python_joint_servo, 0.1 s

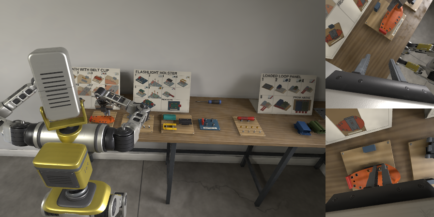R joints 74 13 -74 88 -121 96 68, 499 -5 43, 26 0 -97, 2 -100 0, 12. L joints 63 64 -44 113 -82 91 -22, 418 234 145, 15 -39 -91, -93 -36 0, 54. Torso joints 384. Base. Camera -570 -392 916, 80 0 -60, 3 -100 4
right.servo_j([1.296, 0.219, -1.296, 1.527, -2.104, 1.671, 1.183])
right.gripper.move(0.012)
left.servo_j([1.097, 1.118, -0.762, 1.979, -1.439, 1.594, -0.392])
left.gripper.move(0.054)
torso.move(0.384)
base.move(0.000, 0.000, 0.000)

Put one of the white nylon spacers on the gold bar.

right.servo_j([1.284, 0.222, -1.305, 1.531, -2.113, 1.660, 1.187])
right.gripper.move(0.009)
